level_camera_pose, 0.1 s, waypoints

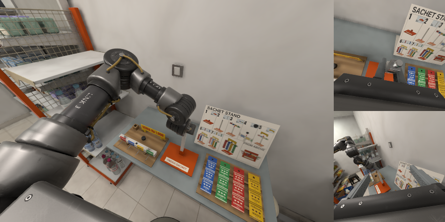R 499 292 154, -57 7 82, 82 3 57, 110. L 107 468 411, 30 77 57, 88 0 -47, 20. Base. Head 17 40. Camera 739, 0 64 76, 100 0 0
R625573289443507582582503557110 L527617353530577557588500453020 B500500500 E500500

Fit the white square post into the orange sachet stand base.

L526620353529576558589500455000 B501500500
